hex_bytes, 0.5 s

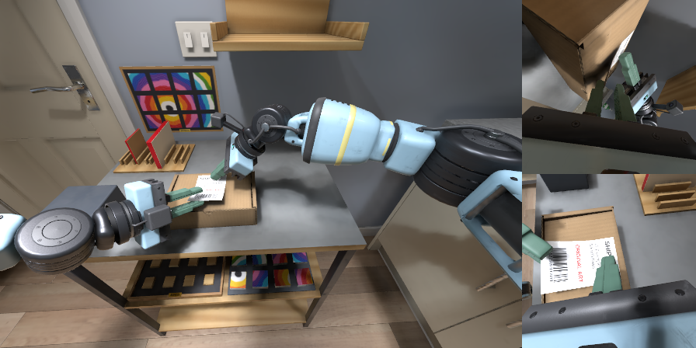R -117 314 377, -68 73 9, -6 -18 98, 0. L -143 302 285, 62 33 71, -3 -90 44, 18. Base. Camera 1196, 0 64 77, 100 0 0

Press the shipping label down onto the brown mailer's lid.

800800800800800800FF17A17E870076F7FB8738B1800800800
